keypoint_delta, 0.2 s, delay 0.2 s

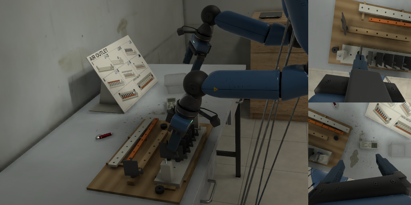R 102 428 1333, -39 91 15, -15 -23 96, 94. L 2 537 910, -36 92 15, 38 0 92, 2. Base. Camera 645, -4 39 92, 99 10 0

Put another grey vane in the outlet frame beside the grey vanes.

R500500500 L516514501497500492502500500 B500500500
